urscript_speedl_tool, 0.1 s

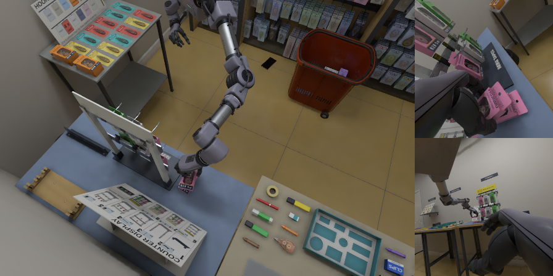R -138 1018 1194, 59 47 -66, -44 -50 -75, 64, tips 15 7 124, 24 86 125, 5 86 126, -11 40 66, -27 38 60. L -79 986 375, -4 97 -24, 97 -3 -25, 50, tips 15 -12 124, 23 -77 125, 5 -77 125, -12 -42 56, -28 -40 51. Base. Camera 1072, -1 88 48, 100 1 0

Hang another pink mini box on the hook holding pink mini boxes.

speedl(in_tool([0.000, 0.000, 0.000, 0.00, 0.00, 0.00]), a=5) # right
rq_move(84) # right
set_thumb([0.000, 0.000, 0.000]) # right
set_index([0.000, 0.000, 0.000]) # right
set_middle([0.000, 0.000, 0.000]) # right
set_ring([0.000, 0.000, 0.000]) # right
set_little([0.000, 0.000, 0.000]) # right
speedl(in_tool([0.002, 0.011, -0.008, -0.26, 0.18, -0.65]), a=5) # left
rq_move(160) # left
set_thumb([0.000, 0.000, 0.000]) # left
set_index([0.000, 0.000, 0.000]) # left
set_middle([0.000, 0.000, 0.000]) # left
set_ring([0.000, 0.000, 0.000]) # left
set_little([0.000, 0.000, 0.000]) # left
set_base([0.000, 0.000, 0.00])
